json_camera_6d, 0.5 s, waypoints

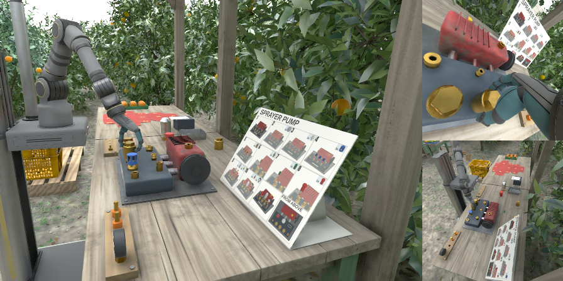R -290 21 995, -15 95 29, 94 23 -26, 52, tips 12 7 104, 20 72 105, 5 72 105. Base. Camera 412, 3 -96 -27
{"arm": {"position": [-0.290, 0.021, 0.995], "rotation": [0.310, -0.232, 0.922, 0.939, 0.225, -0.260], "gripper": 0.052, "thumb": [0.012, 0.007, 0.104], "index": [0.020, 0.072, 0.105], "middle": [0.005, 0.072, 0.105]}, "base": [0.000, 0.000, 0.000]}

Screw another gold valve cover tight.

{"arm": {"position": [-0.288, 0.019, 0.994], "rotation": [-0.809, -0.177, 0.560, 0.581, -0.100, 0.808], "gripper": 0.053, "thumb": [0.013, 0.006, 0.104], "index": [0.020, 0.072, 0.105], "middle": [0.005, 0.072, 0.105]}, "base": [0.000, 0.000, 0.000]}
